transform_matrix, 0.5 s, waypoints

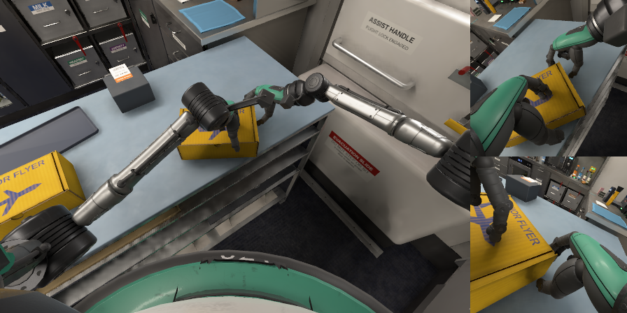R 568 -18 35, -8 36 -93, 68 70 21, 40, tips 15 19 124, 24 74 125, 6 74 125, -10 40 66, -22 39 59. L 444 30 93, -4 -22 -97, -99 -15 7, 68, tips 15 -5 125, 24 -88 125, 6 -89 125, -10 -40 67, -22 -39 59. Base. Head 4 56. Camera 82 5 556, 54 4 -84, 7 -100 0
right matrix: -0.729 0.679 -0.084 0.568 0.612 0.702 0.363 -0.018 0.306 0.213 -0.928 0.035; gripper: 0.040; thumb: 0.015 0.019 0.124; index: 0.024 0.074 0.125; middle: 0.006 0.074 0.125; ring: -0.010 0.040 0.066; little: -0.022 0.039 0.059
left matrix: 0.159 -0.986 -0.041 0.444 -0.964 -0.146 -0.222 0.030 0.213 0.075 -0.974 0.093; gripper: 0.068; thumb: 0.015 -0.005 0.125; index: 0.024 -0.088 0.125; middle: 0.006 -0.089 0.125; ring: -0.010 -0.040 0.067; little: -0.022 -0.039 0.059
base: 0.000 0.000 0.000
head: 0.067 0.977

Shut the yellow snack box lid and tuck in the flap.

right matrix: -0.729 0.679 -0.084 0.580 0.615 0.704 0.355 -0.037 0.300 0.208 -0.931 0.051; little: -0.021 0.039 0.060
left matrix: 0.132 -0.990 -0.043 0.442 -0.974 -0.122 -0.191 0.046 0.184 0.067 -0.981 0.114; gripper: 0.063; thumb: 0.015 -0.010 0.125; index: 0.024 -0.085 0.125; middle: 0.006 -0.086 0.125; ring: -0.011 -0.041 0.066; little: -0.021 -0.039 0.059
